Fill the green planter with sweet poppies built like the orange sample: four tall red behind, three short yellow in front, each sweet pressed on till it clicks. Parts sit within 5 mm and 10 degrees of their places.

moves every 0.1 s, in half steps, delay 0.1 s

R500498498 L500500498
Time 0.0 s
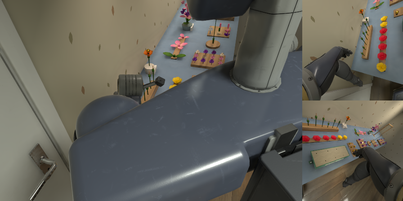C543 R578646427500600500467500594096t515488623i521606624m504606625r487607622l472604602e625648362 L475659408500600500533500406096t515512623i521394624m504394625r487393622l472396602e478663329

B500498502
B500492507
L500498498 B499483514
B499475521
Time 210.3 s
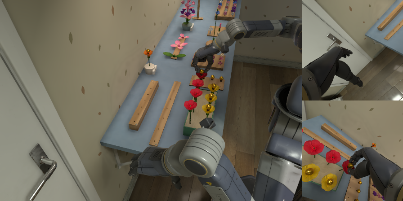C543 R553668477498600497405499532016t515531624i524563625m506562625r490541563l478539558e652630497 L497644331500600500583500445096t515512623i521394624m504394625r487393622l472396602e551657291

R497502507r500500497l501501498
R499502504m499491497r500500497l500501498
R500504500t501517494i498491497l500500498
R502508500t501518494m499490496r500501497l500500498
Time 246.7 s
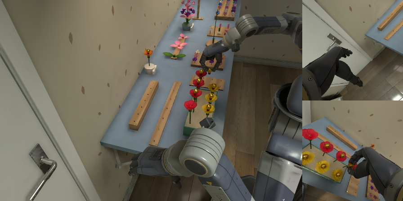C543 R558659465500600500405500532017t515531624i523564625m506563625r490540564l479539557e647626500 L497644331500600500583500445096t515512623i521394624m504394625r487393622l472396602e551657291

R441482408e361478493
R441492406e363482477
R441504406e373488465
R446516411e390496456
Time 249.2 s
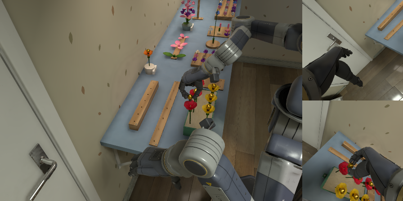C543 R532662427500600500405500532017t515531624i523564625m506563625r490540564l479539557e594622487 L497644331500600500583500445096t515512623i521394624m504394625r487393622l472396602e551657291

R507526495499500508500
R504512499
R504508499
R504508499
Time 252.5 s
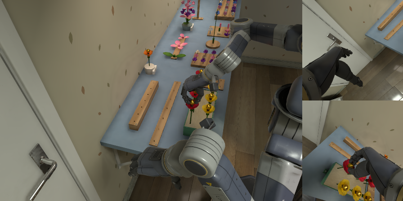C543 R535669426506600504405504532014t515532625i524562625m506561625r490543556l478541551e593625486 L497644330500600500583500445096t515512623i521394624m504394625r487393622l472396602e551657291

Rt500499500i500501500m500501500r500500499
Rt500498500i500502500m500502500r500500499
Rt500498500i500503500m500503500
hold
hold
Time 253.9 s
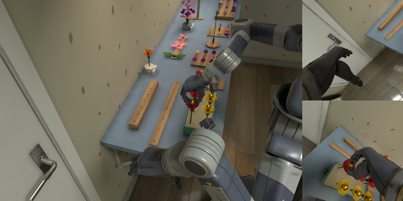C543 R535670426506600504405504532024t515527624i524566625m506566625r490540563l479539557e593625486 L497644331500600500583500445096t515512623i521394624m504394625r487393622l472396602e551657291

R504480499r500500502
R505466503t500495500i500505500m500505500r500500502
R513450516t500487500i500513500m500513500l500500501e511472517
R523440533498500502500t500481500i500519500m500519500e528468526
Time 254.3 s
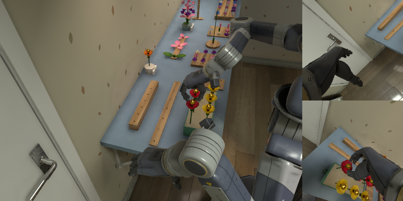C543 R535664427506600504405504532032t515523624i524570625m506571625r490540566l478539559e593623486 L497644330500600500583500445096t515512623i521394624m504394625r487393622l472396602e551657291

R535442553e553476538
R545448568e569484542
R550454575498500502500l501500500e588490543
R551460579
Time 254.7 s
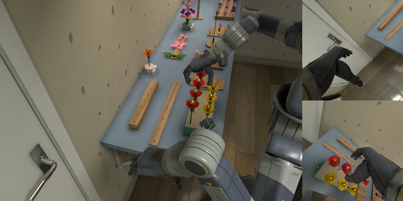C543 R543652439504600503405503532066t515506624i524587625m507588625r490540566l478539560e604618494 L497644331500600500583500445096t515512623i521394624m504394625r487393622l472396602e551657291

R553464579
R553466579498500502500
R551470581e612510515
R553474583498500502500e610512503
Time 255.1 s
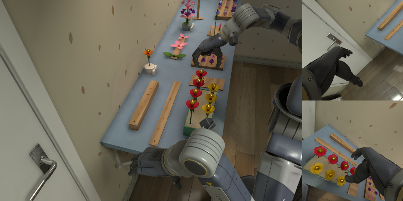C543 R553645455503600502405502532067t515505624i524588625m507588625r490540566l479539560e626619501 L497644331500600500583500445096t515512623i521394624m504394625r487393622l472396602e551657291

R553476583e602518494
R553480581e593520488
R550484577498500500500e582522481
R545488568498500502500e570522479
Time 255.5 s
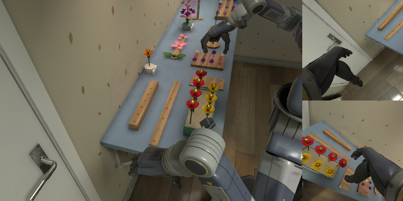C543 R565639475501600501405501532067t515505624i524588625m507588625r490540566l479539560e650622500 L497644331500600500583500445096t515512623i521394624m504394625r487393622l472396602e551657291

R532498550
R521504531
R510504515
hold
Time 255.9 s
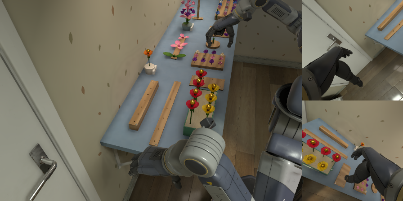C543 R571639485500600500405500532067t515505624i524588625m507588625r490540566l479539560e661627496 L497644331500600500583500445096t515512623i521394624m504394625r487393622l472396602e551657291

hold
hold
hold
hold
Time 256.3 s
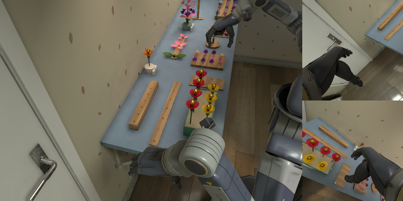C543 R571639485500600500405500532067t515505624i524588625m507588625r490540566l479539560e661627496 L497644331500600500583500445096t515512623i521394624m504394625r487393622l472396602e551657291

R502498498
hold
hold
R502500498
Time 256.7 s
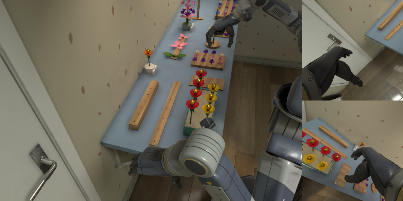C543 R571639485500600500405500532067t515505624i524588625m507588625r490540566l479539560e661627496 L497644331500600500583500445096t515512623i521394624m504394625r487393622l472396602e551657291

hold
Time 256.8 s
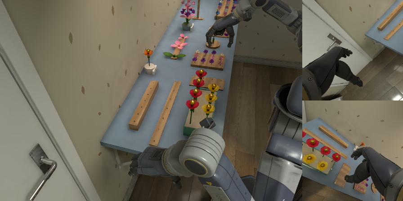C543 R571639485500600500405500532067t515505624i524588625m507588625r490540566l479539560e661627496 L497644331500600500583500445096t515512623i521394624m504394625r487393622l472396602e551657291

hold
hold
hold
hold
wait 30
done
